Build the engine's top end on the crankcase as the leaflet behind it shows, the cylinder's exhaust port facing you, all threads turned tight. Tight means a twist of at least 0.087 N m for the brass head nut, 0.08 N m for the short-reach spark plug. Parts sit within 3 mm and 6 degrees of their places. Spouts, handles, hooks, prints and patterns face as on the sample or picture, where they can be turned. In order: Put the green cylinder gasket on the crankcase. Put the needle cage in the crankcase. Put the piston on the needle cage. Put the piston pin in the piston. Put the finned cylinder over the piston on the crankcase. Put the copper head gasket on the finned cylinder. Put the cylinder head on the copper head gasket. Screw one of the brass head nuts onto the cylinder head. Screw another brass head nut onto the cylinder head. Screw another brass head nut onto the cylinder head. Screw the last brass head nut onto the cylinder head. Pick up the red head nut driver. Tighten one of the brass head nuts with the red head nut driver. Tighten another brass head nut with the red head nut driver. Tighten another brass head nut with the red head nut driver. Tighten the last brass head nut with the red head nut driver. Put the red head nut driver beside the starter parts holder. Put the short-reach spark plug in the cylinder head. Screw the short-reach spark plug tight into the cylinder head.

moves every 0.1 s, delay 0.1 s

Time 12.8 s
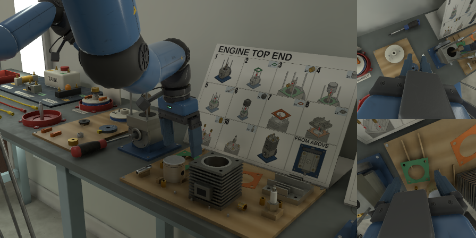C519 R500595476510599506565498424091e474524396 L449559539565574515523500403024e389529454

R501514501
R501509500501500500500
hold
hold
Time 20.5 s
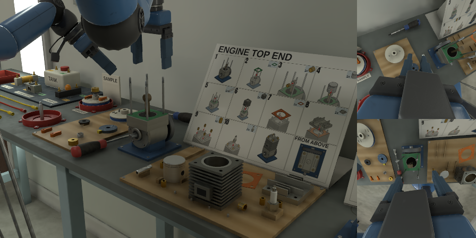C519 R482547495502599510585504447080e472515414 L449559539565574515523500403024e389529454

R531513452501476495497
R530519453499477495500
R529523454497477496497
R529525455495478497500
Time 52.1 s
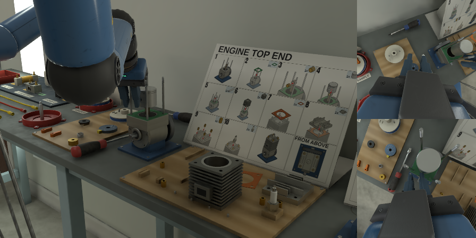C519 R467572495505586550599501488018e465528387 L449559539565574515523500403024e389529454

R485492483
R486490478499501500540
R491490475498502501540
R505495471496504503540
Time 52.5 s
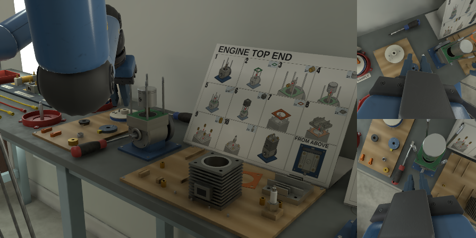C519 R461568487506587549599501487018e464530380 L449559539565574515523500403024e389529454

R524501468493507505540
R538505465490510506540
R543507462489511506540
R544507461489511505530
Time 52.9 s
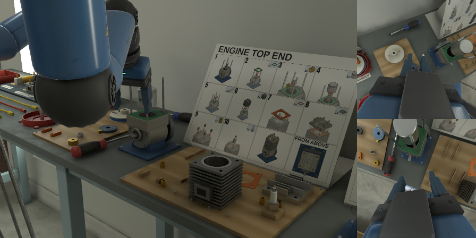C519 R473569472504592538597506475072e465531372 L449559539565574515523500403024e389529454

R544507461489512505500
R545507460488512505500
R545507461488512504500
R544506461488512503500
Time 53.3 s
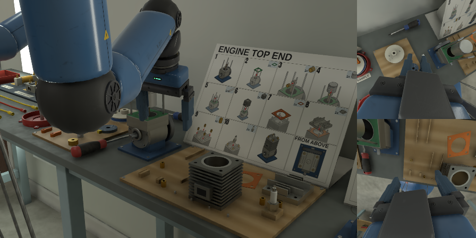C519 R493572455502598522590508458094e467532368 L449559539565574515523500403024e389529454

R544506462489512502500
R540505466490511501500
R533505471491509501500
R524503479493507501500
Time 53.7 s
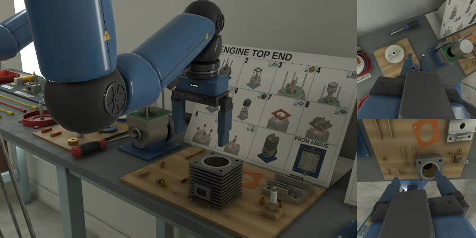C519 R510574439500600506581503442094e469532368 L449559539565574515523500403024e389529454

R516502486495504500500
R509501493497502499500
R503500498
hold
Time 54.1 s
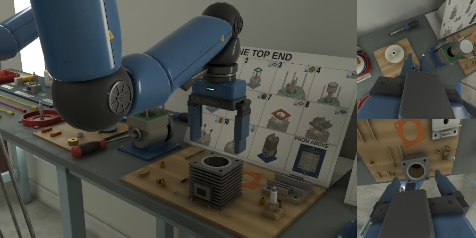C519 R516575434500600500578500437094e471531369 L449559539565574515523500403024e389529454

hold
R500506500
R500513500
R499519500
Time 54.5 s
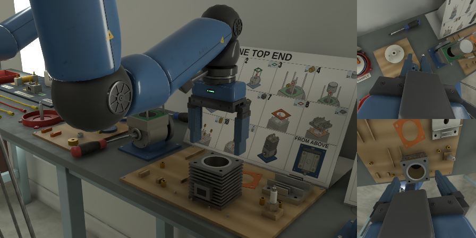C519 R516577434500600500578500437094e471531369 L449559539565574515523500403024e389529454

R499522500500500501500
R499522500
R500519500
R500515500
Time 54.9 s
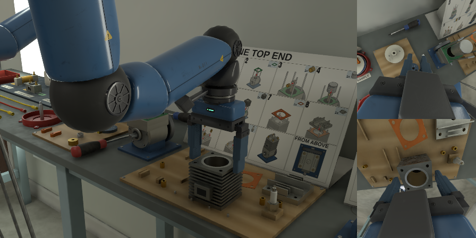C519 R516587434499600500578500437094e471532369 L449559539565574515523500403024e389529454

R500510500
R500505500
hold
hold
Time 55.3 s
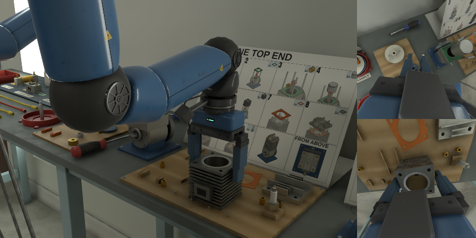C519 R516591434499600500578500437094e470532369 L449559539565574515523500403024e389529454

R499500499500500500460
R499500499500500500460
R500499500500500500460
R500499500500500500460
R500500500500500500490
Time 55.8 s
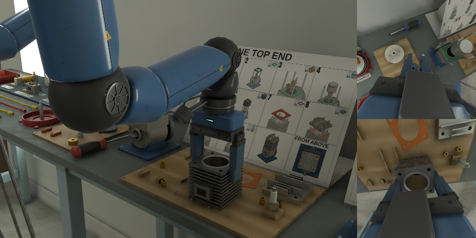C519 R516591434500600500578500437081e470532368 L449559539565574515523500403024e389529454

R500500500500500500490
R500500500500500500490
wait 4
R500493501
R499485502501500500500
R496476509502500499500
R491470515502500498500
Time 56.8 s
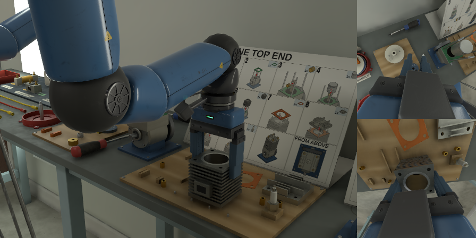C519 R516588434500600500578501437080e470532368 L450559539565574515523500403024e389529454

R487464524503500498500
R483462532504500498500
R481461537506501498500
R480460538507501498500
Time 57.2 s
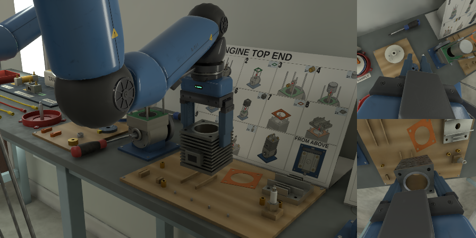C519 R510574444503600505578501437080e471531373 L449559539565574515523500403024e389529454

R480460537507501499500
R479460537507501499500
R479459537508500499500
R480459538509500499500
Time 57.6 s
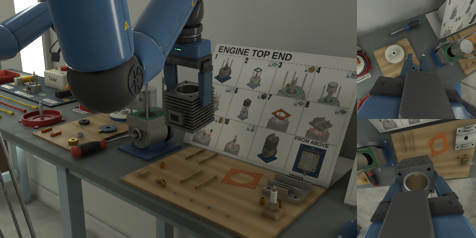C519 R501557461505599515577506436080e473529383 L450559539565574515523500403024e389529454

R479460538509501499500
R478462538507501500500
R476469541504500502500
R474477544501500502500
